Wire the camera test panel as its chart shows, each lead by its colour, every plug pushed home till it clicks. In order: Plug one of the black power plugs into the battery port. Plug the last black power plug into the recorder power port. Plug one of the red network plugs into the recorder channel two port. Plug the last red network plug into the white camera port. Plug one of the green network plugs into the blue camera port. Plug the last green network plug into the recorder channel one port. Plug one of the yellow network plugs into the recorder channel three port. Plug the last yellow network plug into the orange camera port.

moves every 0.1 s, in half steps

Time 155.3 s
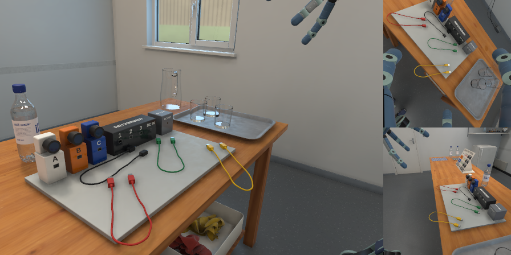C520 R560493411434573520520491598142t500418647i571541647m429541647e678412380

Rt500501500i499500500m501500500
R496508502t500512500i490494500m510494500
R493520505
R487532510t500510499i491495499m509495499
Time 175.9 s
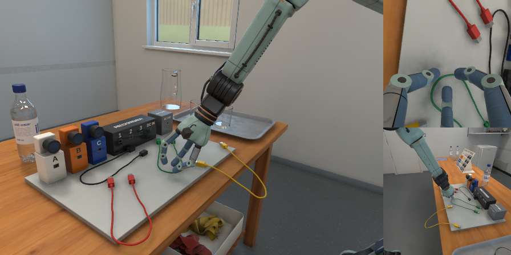C520 R492590406448585491443473578026t500479647i519510646m481511647e573466404

R492526515
R498516502
R504504481
R508502463
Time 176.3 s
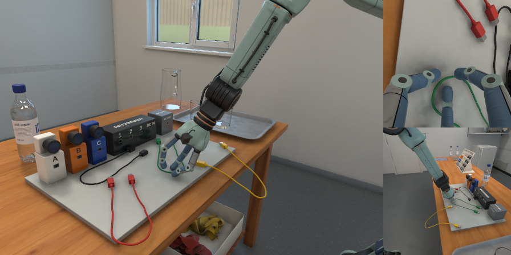C520 R491593405448585491443473578025t500480646i519510646m482511646e572469404

R510502448t500498500
R513502440t500497501
R515502440
R515502442t500497501
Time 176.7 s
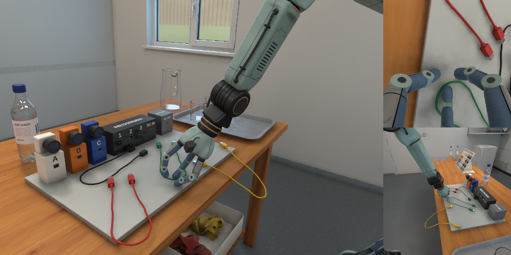C520 R494593393448585491443473578026t500480646i519510646m482511647e571467398

R517502442t500497501
R517502442
R517506443t500496501m499499500
R518512445t500500501
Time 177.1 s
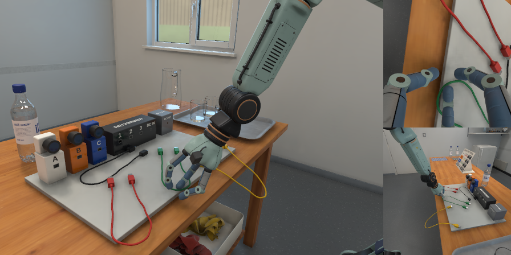C520 R498594381448585491443473578027t500477647i519510646m484512646e571465391

R518516445t500501500
R520516445m497498501
R522506445t500501499
R524502445
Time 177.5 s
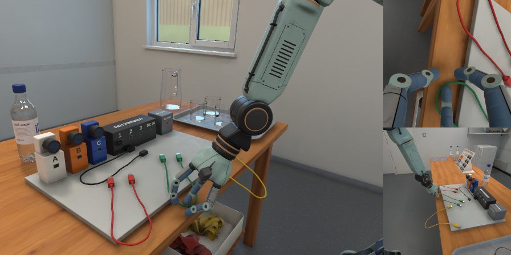C520 R502596371448585491443474578027t500478647i519510646m481510647e571465383

R522502447m500501500
R522504447
R524510449
R524514451
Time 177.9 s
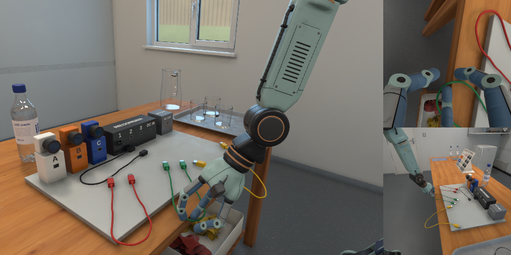C520 R507597359448585491443474578027t500478646i519510646m481511647e571465376

R524510453
R521502457
R511488478
R502474500
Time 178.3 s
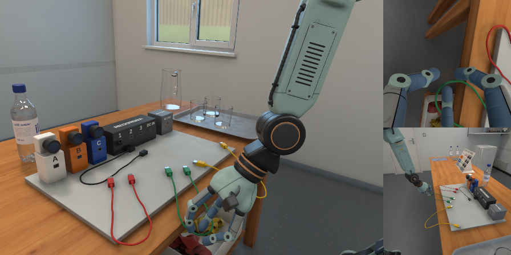C520 R511597351448585491443474578027t500478646i519510646m481511647e572464370

R497452508500500500500
R497440506
R498458504
R500486500
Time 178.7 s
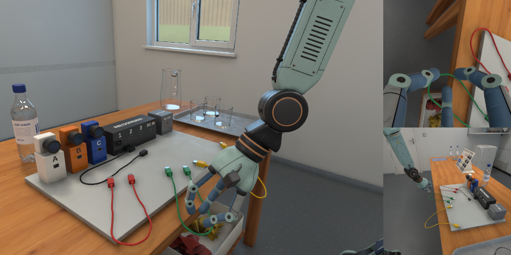C520 R511588352448585490443474578027t500478646i519510646m481511647e576456372

hold
hold
R494480513500510504500t500499500i501501500m499501500
R485462526501522506500
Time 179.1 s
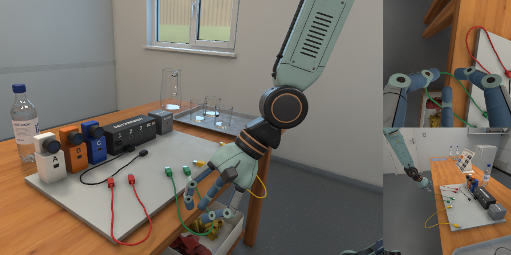C520 R509585354446584493448473581028t500478646i519511646m481511647e577455372

R477460541501530508500t500499500
R470470552501534510500
R465476559501536512500
R467482558501536512500
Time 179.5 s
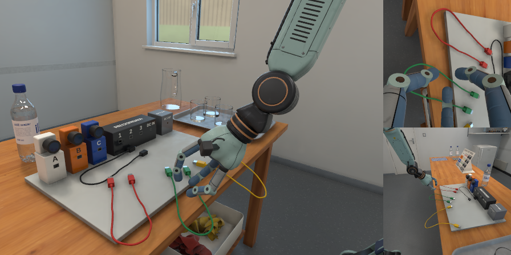C520 R502578366440580508472470591030t500477646i520511646m480512647e578452374

R469486556503536512500
R468488554503536512500
R466490552505536511500
R468492552505536511500
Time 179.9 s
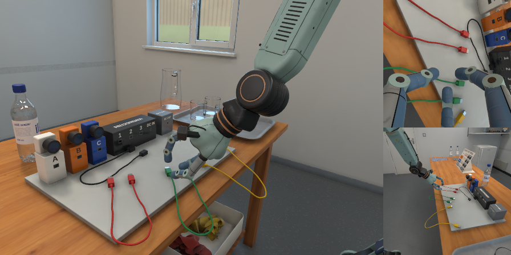C520 R495575378438574526500467594030t500477646i520511646m480512647e577454375

R468492552507536509500
R468492552507536509500
R466492552507538511500
R464494555507538511500
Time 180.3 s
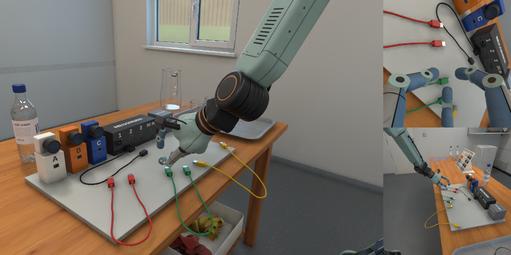C520 R488573390443568546528464589030t500477646i520511646m480512647e573460375

R465494557509536509500
R465494557509536507500
R463494559511536507500
R461494559511534507500
